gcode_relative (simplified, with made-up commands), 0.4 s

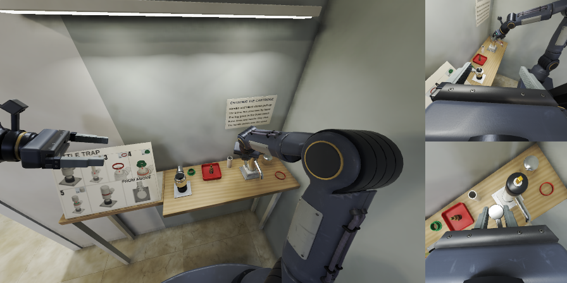R 544 -271 173, 43 -21 -88, -45 -89 0, 33. L 398 237 425, 24 -87 -42, -94 -32 12, 110. Base. Camera 57 -15 684, 77 -14 -62, -17 -98 0

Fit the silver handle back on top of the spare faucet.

T1 G91 G1 X21.0 Y-50.9 Z42.4 A0.1 B-0.1 C14.0 S0.0
T2 G91 G1 X0.0 Y-0.4 Z0.1
